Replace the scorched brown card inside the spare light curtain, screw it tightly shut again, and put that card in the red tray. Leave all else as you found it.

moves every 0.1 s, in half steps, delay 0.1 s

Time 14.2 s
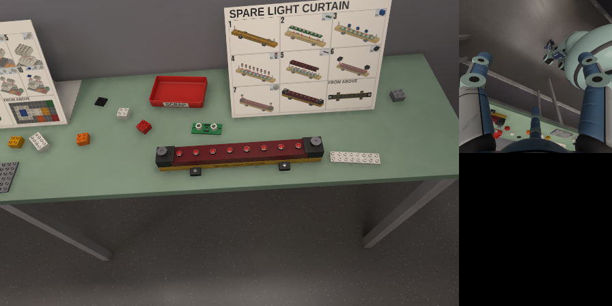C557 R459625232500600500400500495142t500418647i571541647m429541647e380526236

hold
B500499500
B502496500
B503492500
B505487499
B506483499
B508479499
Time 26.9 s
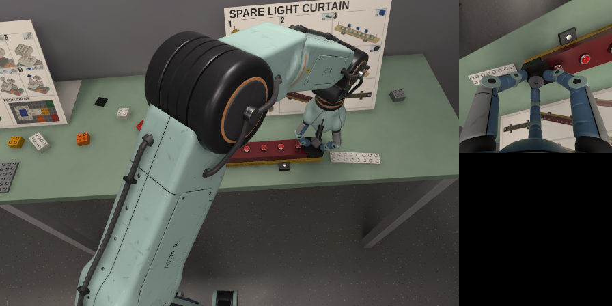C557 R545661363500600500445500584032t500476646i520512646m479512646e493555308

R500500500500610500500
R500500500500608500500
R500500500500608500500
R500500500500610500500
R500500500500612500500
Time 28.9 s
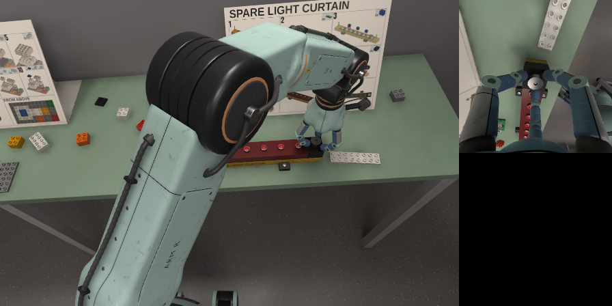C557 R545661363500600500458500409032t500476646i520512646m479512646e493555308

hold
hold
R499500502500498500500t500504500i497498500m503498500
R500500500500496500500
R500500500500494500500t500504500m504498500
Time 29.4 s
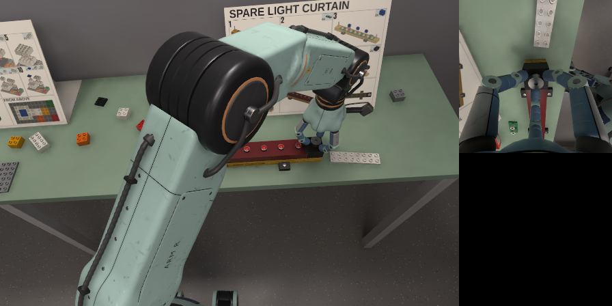C557 R545661363500600500450500413028t500478646i519511646m480511646e493555308

R500500500500494500500t500504500i497498500m504498500
R500500500500490500500t500504500i497498500m500501500
R500500500500482500500t500502500i501501500m499501500
R500500500500464500500t500505497i493496496m509496496
R500502500500442500500t500510495i487492493m517491492
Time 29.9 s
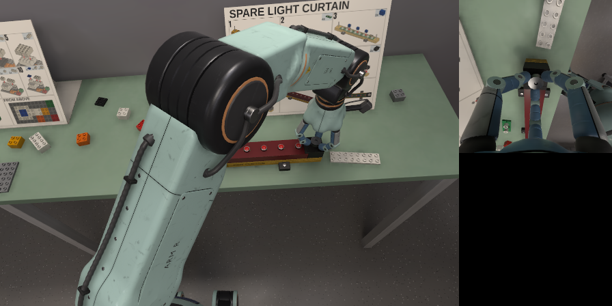C557 R545661363500600500462500408024t500482647i517510646m481510647e493555308

R500500500500418500500i488492494m516492493
R500500500500400500500t500510495i487492493m517492492
R500500500500394500500t500512494i485491491m518492490
R503500499500390500500t500513493i483490490m520490489
R503500499500392500500t500515493i481489489m522489488
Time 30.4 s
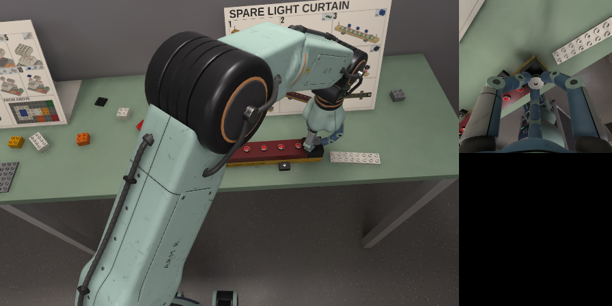C557 R545661363500600500546500411020t500483646i516509645m483509646e493555308

R503498499500392500500
R502498501500390500500t500515492m522491487
R502500501500392500500m522491488
R502500501502392501500
R502498501500390500500
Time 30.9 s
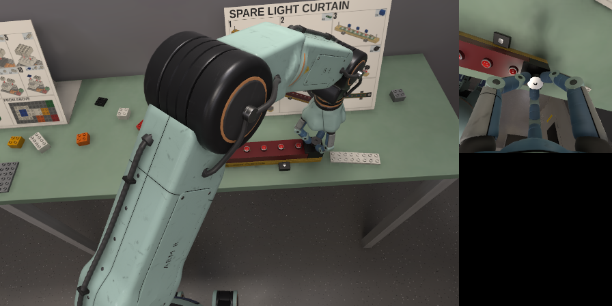C557 R545661363500600500600500495020t500483646i515509645m483508646e493555308

R502498501500392500500
R502498501500390500500
R502498501500390500500
R502500501500392500500
R502500501500392500500
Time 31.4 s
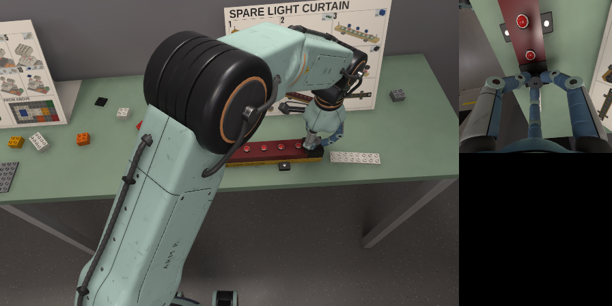C557 R545661363500600500555500584020t500482646i516508645m483508646e493555308

R502498501500392500500t500516492i481489489m522492488
R502498501500392500500
R501498503500392500500
R501500503500392500500
R502500501500390500500
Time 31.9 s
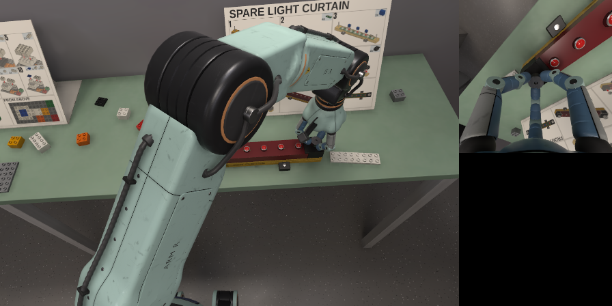C557 R545661363500600500457500590020t500483646i517508646m485509646e493555308

R500498500500390500500i479491488m519490488
R500500500500392500500
R500500500500390500500
R500498500500392500500
R500498500500392500500
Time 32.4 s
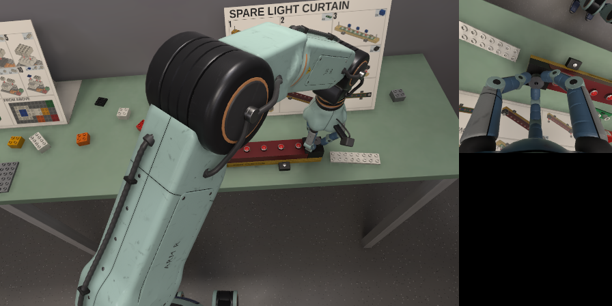C557 R545661363500600500400500507020t500483645i517509646m484509646e493555308

R500500500501398498500
R500500500501438498500
hold
Rt500512494i482491490m518492490
R500498500500500500500t500509496i485493493m515494493
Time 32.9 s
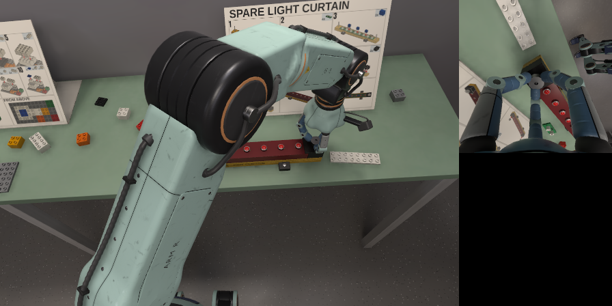C557 R545661363500600500413500450020t500483646i516509646m484509646e493555308

Rt500507497i489494495m511495495
R500500500500502500500t500503499i496498498m504498498
R500500500500506500500t500499500i501500500m499500500
R500500500500510500500t500497500i502502500m498501500
R500500500500516500500i502502500m497501500
R500500500500536500500
R500500500500558500500t500498500
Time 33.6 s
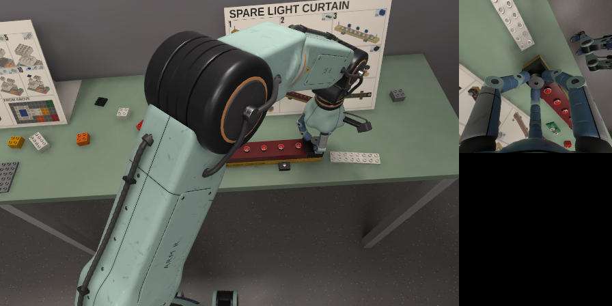C557 R545661363500600500410500457026t500480646i519511646m481510646e493555308

R500500500500582500500t500497500i501501500m499501500
R500500500500602500500
R500500500500608500500t500498500i501501500
R500500500500608500500
R500500500500608500500
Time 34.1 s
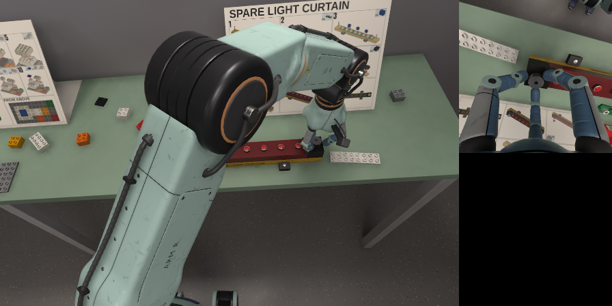C557 R545661363500600500407500536031t500477646i520512646m480512646e493555308

R500500500500610500500
R500500500500610500500
R500500500500608500500
R500500500500608500500
R500500500500610500500
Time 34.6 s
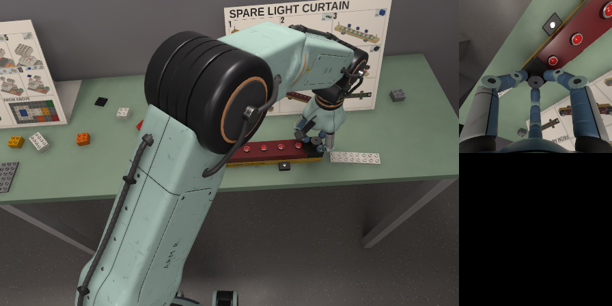C557 R545661363500600500484500599031t500476646i521512646m479512646e493555308

R500500500500610500500
R500500500500610500500
R500500500500610500500
R500500500500610500500
R500500500501608498500
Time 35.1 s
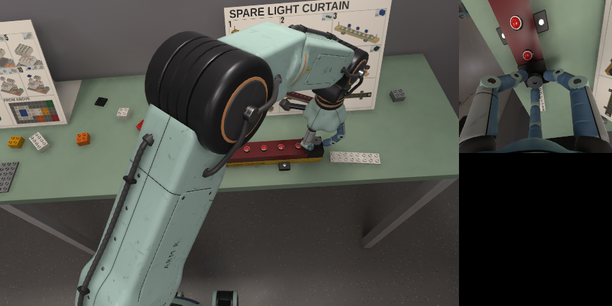C557 R545661363500600500578500563031t500476646i521512646m479512646e493555308

R500500500501608498500
R500500500500608500500
R500500500500610500500
R500500500500610500500
R500500500500610500500
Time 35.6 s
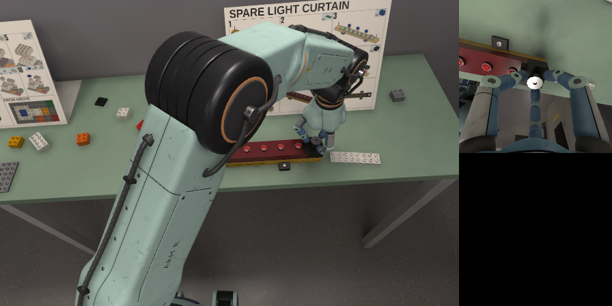C557 R545661363500600499594500465031t500476646i521512646m479512646e493555308

R500500500501610498500
R500500500501608498500
R500500500500608500500
R500500500500610500500
R500500500500610500500
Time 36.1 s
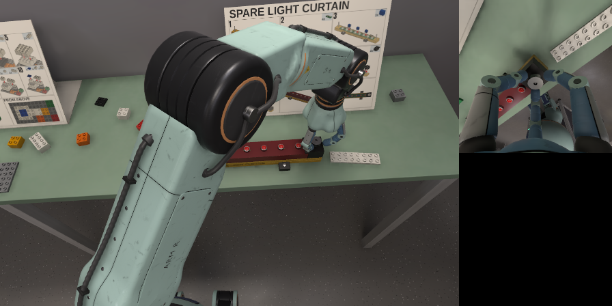C557 R545661363500600500517500402031t500476646i521512646m479512646e493555308

R500500500500602500500
R500500500500564500500
hold
R500500500500504500500
hold
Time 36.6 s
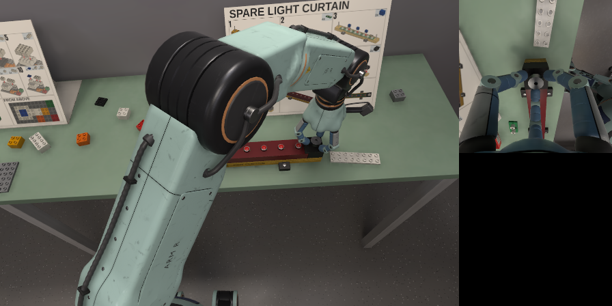C557 R545661363500600500450500414031t500476646i521512646m479512646e493555308

hold
R500500500500496500500t500504500i497498500m504498500
R500500500500494500500
R500500500500494500500i497498500m504498500
R500500500500494500500t500504500i497498500m504498500
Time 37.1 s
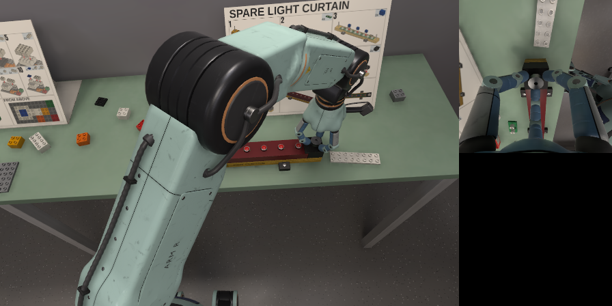C557 R545661363500600500451500413026t500479646i519511646m482510647e493555308

R500500500500490500500i497498501m500501500
R500500500500484500500t500499500i496498500
R500500500500464500500t500505498i493496497m509495496
R500500500500442500500t500510495i488492492m516491492
R500500500500418500500i489492493
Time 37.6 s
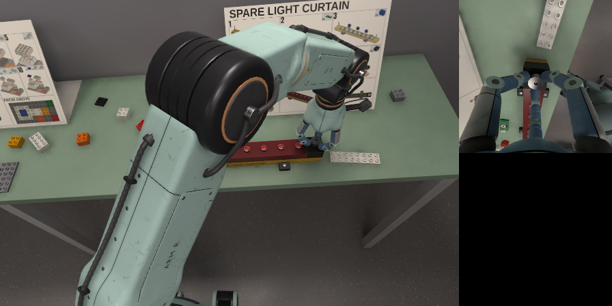C557 R545661363500600500466500406023t500481646i516510647m482510647e493555308

R500500500500400500500t500511495i487491492m517492491
R502500501500392500500t500512494i485490491m519491490
R502500501500390500500t500514494i483489490m521490489
R502498501500390500500t500515492i482488488m523490487
R502498501502390501500
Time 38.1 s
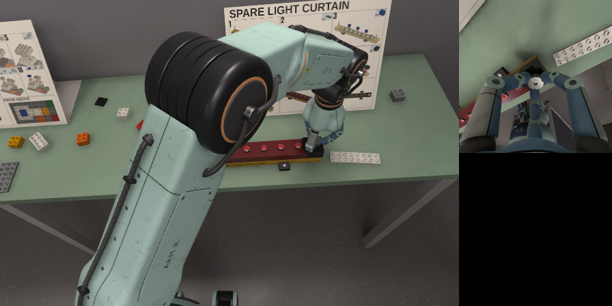C557 R545661363500600499555499416020t500482646i515510646m483508646e493555308

R502500501502392501500
R503498499500390500500i482487488
R502498501500392500500
R502498501500392500500
R502498501500392500500
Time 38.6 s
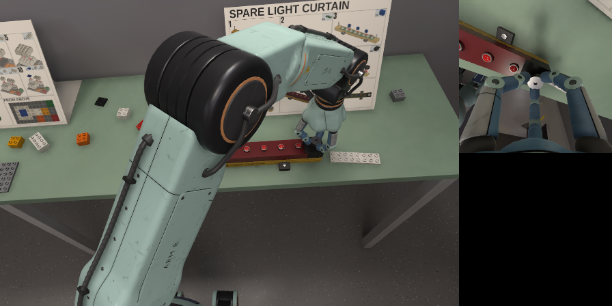C557 R545661363500600500600500505020t500482646i515509646m484507646e493555308

R502498501500392500500
R502498501500392500500t500516492m522492488
R502498501500392500500
R502498501500392500500
R502498501500392500500
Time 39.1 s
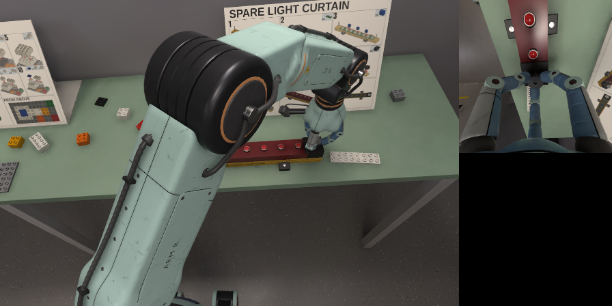C557 R545661363500600500546500589020t500482646i516508646m485508646e493555308

R502498501500392500500
R500498500500392500500
R500498500500390500500
R500498500500390500500
R500498500500390500500i479489488m520490489
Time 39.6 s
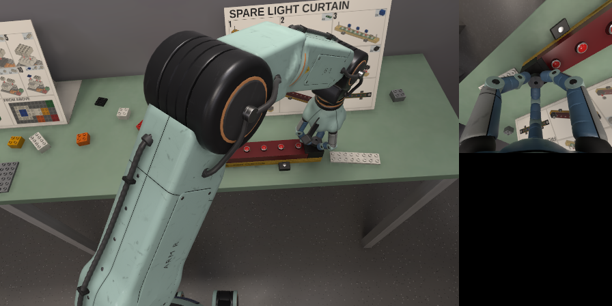C557 R545661363500600500448500585020t500482646i517508646m485509646e493555308

R500498500500392500500
R500498500500392500500
R500500500500392500500
R500500500500390500500
R500498500498398499500
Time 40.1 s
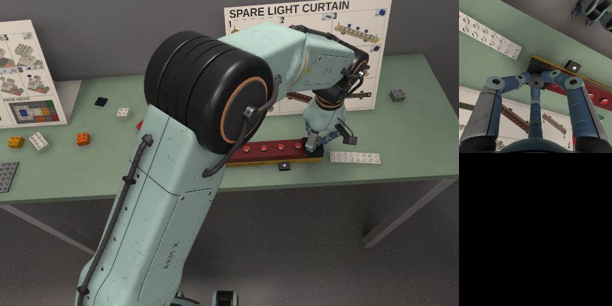C557 R545661363500600500400500498020t500483645i516509646m485509646e493555308

R500500500498436499500
R500500500500478500500
Rt500512495i483489490m518491490
Rt500510496i486491492m515493492
Rt500507497i489493494m511495494
